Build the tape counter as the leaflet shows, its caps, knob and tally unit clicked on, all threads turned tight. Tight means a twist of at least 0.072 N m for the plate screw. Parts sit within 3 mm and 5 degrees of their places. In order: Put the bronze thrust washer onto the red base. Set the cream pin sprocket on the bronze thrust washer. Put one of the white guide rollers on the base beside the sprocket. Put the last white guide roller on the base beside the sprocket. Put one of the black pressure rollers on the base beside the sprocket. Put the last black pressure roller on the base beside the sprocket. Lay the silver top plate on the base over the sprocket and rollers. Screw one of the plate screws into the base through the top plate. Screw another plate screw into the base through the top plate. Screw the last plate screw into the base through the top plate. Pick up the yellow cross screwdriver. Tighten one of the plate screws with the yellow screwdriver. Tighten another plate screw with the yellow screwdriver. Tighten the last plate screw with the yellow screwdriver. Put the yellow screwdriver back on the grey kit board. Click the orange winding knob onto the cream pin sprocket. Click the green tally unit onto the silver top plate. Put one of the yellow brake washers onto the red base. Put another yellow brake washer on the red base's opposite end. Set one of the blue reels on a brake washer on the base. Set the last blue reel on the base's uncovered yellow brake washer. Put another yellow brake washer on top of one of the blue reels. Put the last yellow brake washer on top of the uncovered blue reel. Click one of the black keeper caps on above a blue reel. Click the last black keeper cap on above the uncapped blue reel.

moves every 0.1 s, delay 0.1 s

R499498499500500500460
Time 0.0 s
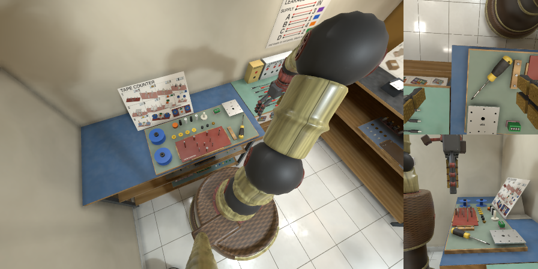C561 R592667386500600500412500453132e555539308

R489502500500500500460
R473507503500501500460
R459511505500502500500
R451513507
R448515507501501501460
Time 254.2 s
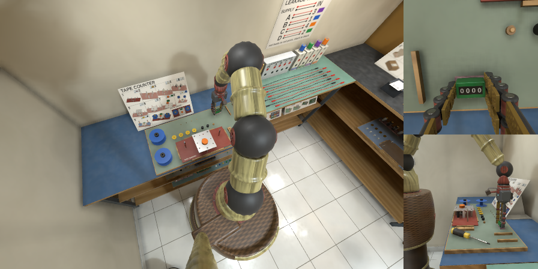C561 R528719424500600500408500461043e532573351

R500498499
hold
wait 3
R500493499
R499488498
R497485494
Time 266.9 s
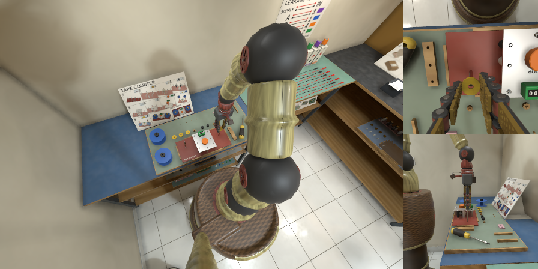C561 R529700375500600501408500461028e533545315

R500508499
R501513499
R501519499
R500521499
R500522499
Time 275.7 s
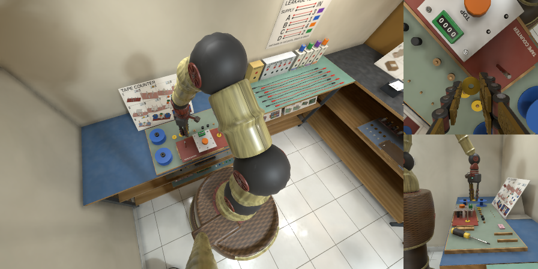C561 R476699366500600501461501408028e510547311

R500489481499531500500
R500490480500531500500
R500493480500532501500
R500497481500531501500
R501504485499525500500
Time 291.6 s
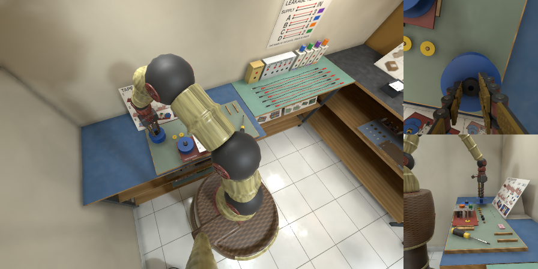C561 R430700369499600501421500439025e488557316

R538467502499503500500
R548478502499504499500
R553488502500504499500
R554492502500504499500
R554494502500504499500
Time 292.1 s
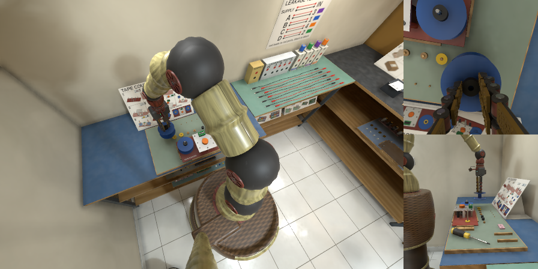C561 R453688371499600501417499444025e504547310

R554494502500504499500
R555494502500504499500
R555493502500504499500
R555494502500503499500
R555494503500503498500
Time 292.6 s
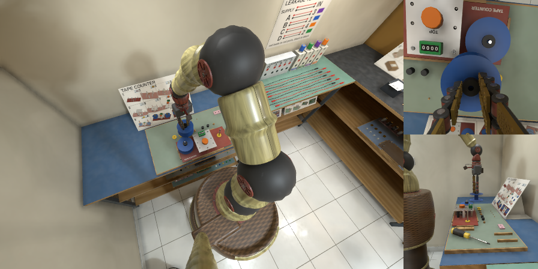C561 R481685372498600501413499451025e518541306

R555494503500504498500
R555494502500504499500
R554494502500504499500
R554495501500504498500
R551497502500504498500
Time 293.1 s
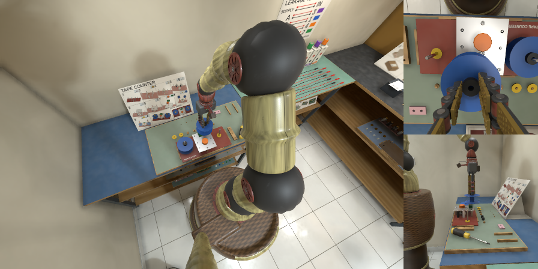C561 R510683374499600501410499457025e529539303

R546501502500504499500
R535506501
R523510500500501498500
R511507500
R503502500
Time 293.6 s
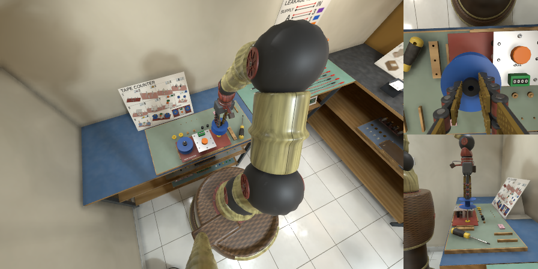C561 R529686375500600500408500461025e533540305

hold
hold
hold
hold
hold
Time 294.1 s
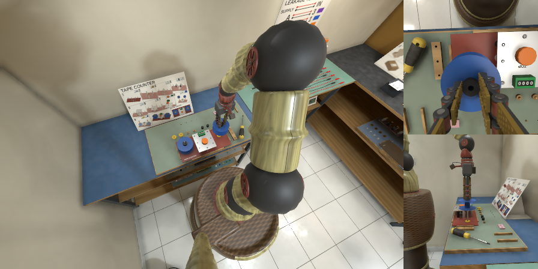C561 R529686375501600501408501461025e534540305

R499499499
hold
R500498499
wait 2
R500501499
R500503499500500501500
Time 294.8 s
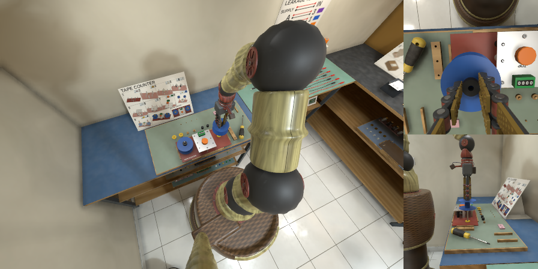C561 R529687375501600501408501461025e533540305

R501506499
R501508499
R500514499
R500518499
R500520499
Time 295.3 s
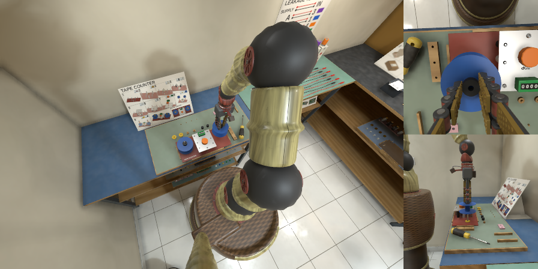C561 R529694375500600500408500461025e533543311

R500519499
R500520498501500500500
R501519498
R500515499
R500510499
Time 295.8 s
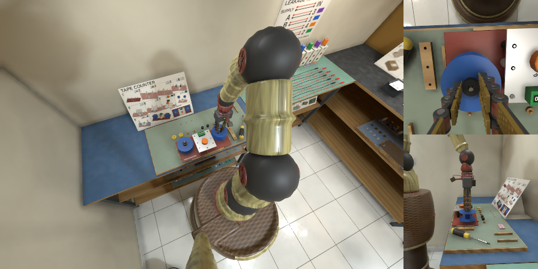C561 R529705375500600501408500461025e533548318

R500504499
hold
hold
R500499499500500500514
hold
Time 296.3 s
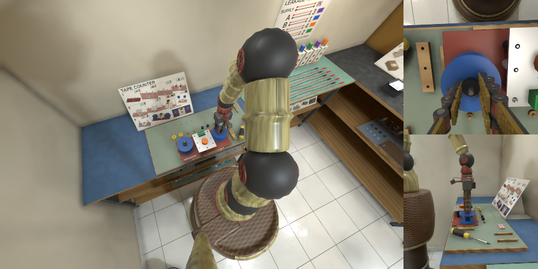C561 R529707375500600501408500461025e533549319

hold
hold
hold
hold
hold
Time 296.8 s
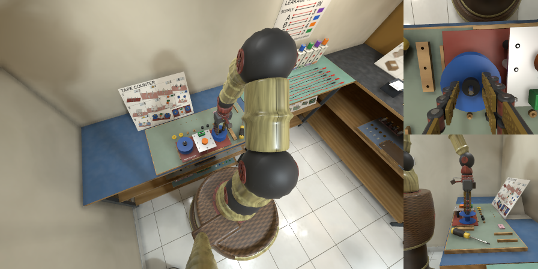C561 R529707375500600501408500461040e533549319

hold
R500495499
R500490499
R500485499
R499482499500499500500
R490480499500493500500
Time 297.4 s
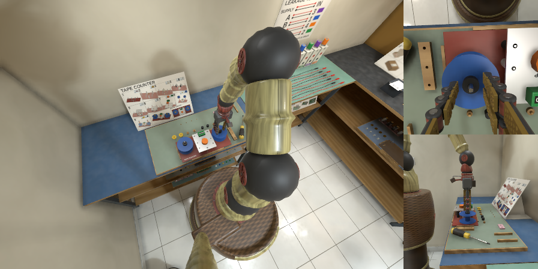C561 R529702375500600501408500461040e533546315

R476479499500484500500
R465483500500476500500
R459492500500471500500
R457500500499470500500
R457503500499469500500
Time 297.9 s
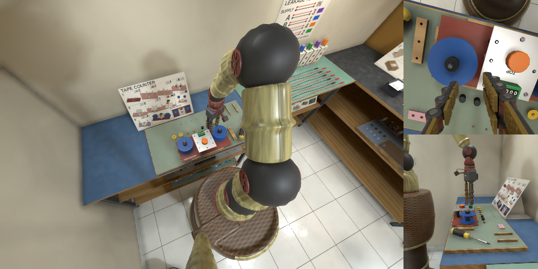C561 R513695375500600501430501429040e525544313

R457504499500469501500
R457504499500469501500
R458504499500469501500
R458504500500470501500
R458506500500470501500
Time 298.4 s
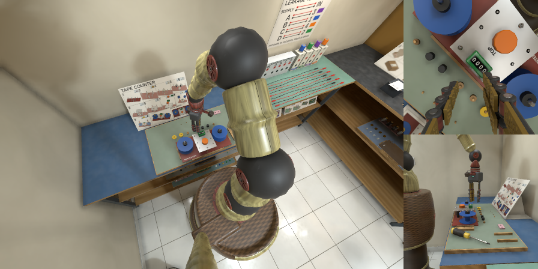C561 R489698375501600501481501402040e514548315

R457508501500469502500
R460516500500471502500
R465527500500474501500
R475532500500481501500
R487531500500490501500
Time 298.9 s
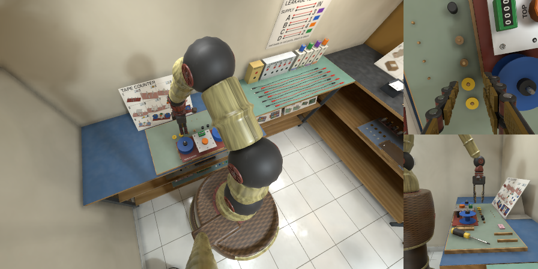C561 R468708375501600500533500406040e501557323

R496522500501496501500
hold
R502500499
hold
hold
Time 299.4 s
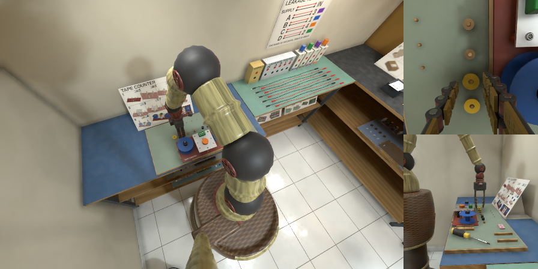C561 R466716375500600501539501408040e499561325

hold
hold
R502499501
hold
hold
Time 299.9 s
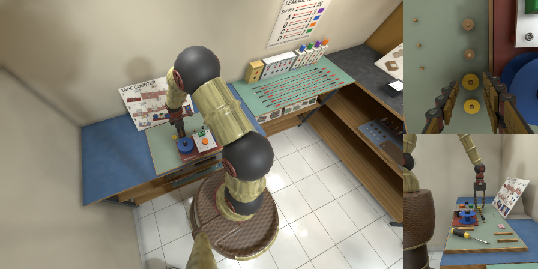C561 R466716376500600501538501408040e499561325

hold
R501504500
R501510500
R501510500
R501506500500500501500
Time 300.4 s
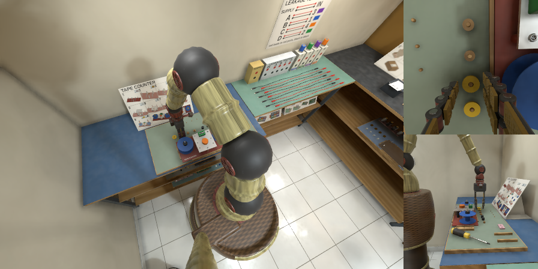C561 R466719376500600501538501408040e498563327

hold
R502500498
hold
R501499499500500500483
hold
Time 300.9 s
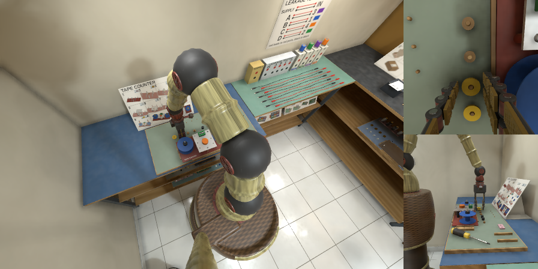C561 R466721376500600501538501408040e498564327

hold
hold
hold
hold
hold
hold
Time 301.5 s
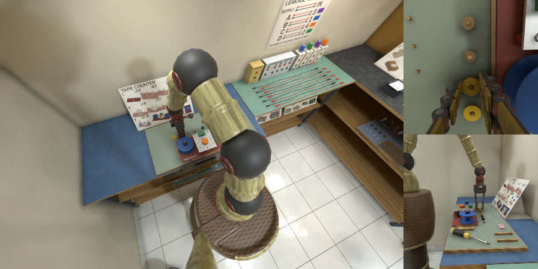C561 R466721376500600501538501408028e498564327

R501498500500500500493
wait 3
R501499499500500500504
hold
hold
R502498500
hold
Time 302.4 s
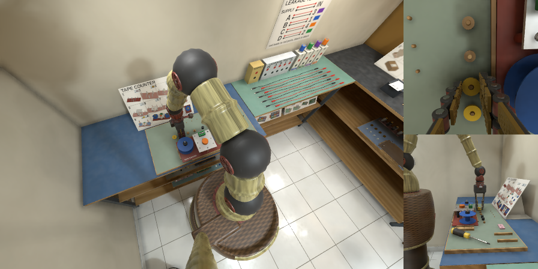C561 R466721376500600501538501408027e498564327

hold
R502497499
hold
hold
hold
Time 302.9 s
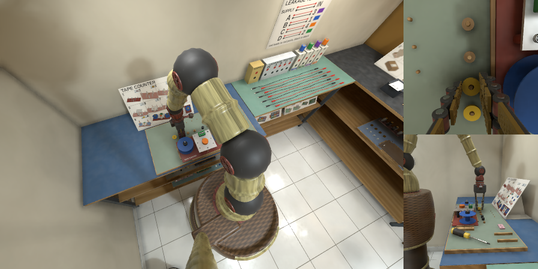C561 R466720376500600501538501408027e498563327

R501495500
R501491500
R502486499
R503481499500501500500
R507470500500504500500
R513462500500509500500
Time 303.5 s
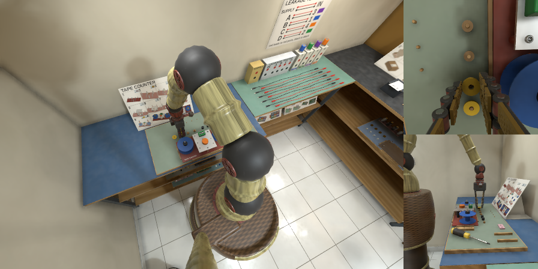C561 R467714375500600501537501407027e501558323

R525462500500518500500
R538470499499525500500
R543480499499529500500
R544489500499531499500
R545494500499531499500
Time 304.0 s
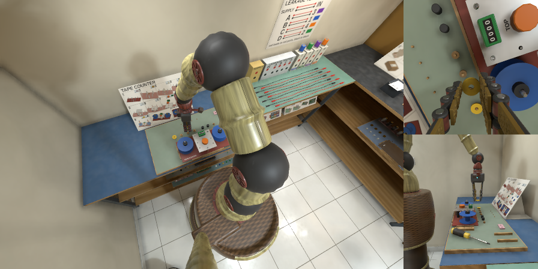C561 R483698376499600501497501400027e514548316

R545496499500531499500
R545496498500531499500
R545496498500531499500
R545495499500531499500
R545496499500531499500
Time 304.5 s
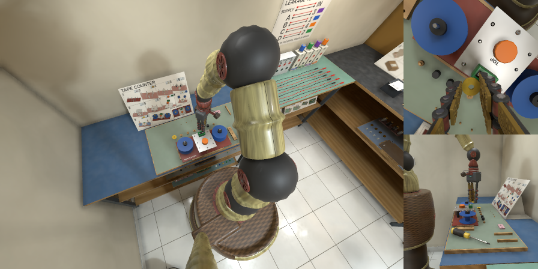C561 R507696375499600501442500419027e526545313

R544498499500531499500
R542500498499529499500
R534504499499523498500
R524507499500517498500
R512505499500509499500
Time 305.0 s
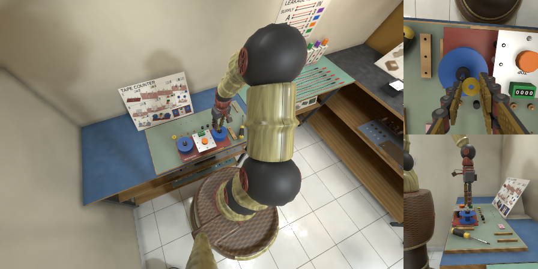C561 R527697375500600500410499457027e533545313

hold
R500499499
hold
hold
hold
